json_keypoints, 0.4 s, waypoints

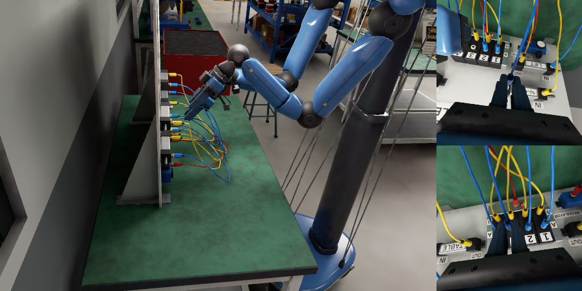R 623 -66 168, 64 -1 -77, 1 100 0, 13. L 616 59 282, 64 1 -77, 0 100 1, 13. Base. Camera 729 1107 783, -17 -83 -54, -99 15 7
{"right": {"points": [546.1, -65.7, 259.5, 623.0, -83.1, 167.6, 623.3, -49.8, 167.5]}, "left": {"points": [539.8, 58.0, 374.1, 616.1, 76.1, 281.7, 616.2, 42.8, 281.3]}, "base": [0.0, 0.0, 0.000]}

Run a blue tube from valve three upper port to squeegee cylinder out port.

{"right": {"points": [560.2, -65.9, 251.5, 637.2, -76.8, 159.6, 637.4, -56.5, 159.6]}, "left": {"points": [559.3, 57.3, 367.7, 636.2, 68.5, 275.6, 636.3, 48.2, 275.4]}, "base": [-0.1, 0.0, 0.000]}
